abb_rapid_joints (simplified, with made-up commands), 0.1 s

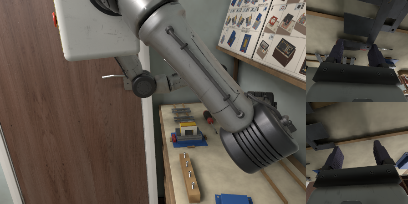R joints 29 32 -59 94 41 -85 68, 438 -176 50, 0 0 -100, -31 -95 0, 77. L joints 20 2 -14 82 6 -101 -4, 515 164 76, 0 0 -100, -31 -95 0, 63. Torso joints 501. Base. Camera -71 -700 489, 29 89 -34, 94 -33 -5
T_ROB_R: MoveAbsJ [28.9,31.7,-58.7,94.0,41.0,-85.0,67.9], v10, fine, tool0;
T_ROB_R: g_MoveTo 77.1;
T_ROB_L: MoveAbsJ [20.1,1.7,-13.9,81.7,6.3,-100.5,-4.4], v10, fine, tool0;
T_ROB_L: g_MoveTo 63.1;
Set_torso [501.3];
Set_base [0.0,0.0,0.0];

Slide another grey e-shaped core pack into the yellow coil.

T_ROB_L: MoveAbsJ [15.3,0.2,-15.9,91.3,4.5,-105.7,-1.5], v400, fine, tool0;
T_ROB_L: g_MoveTo 53.6;
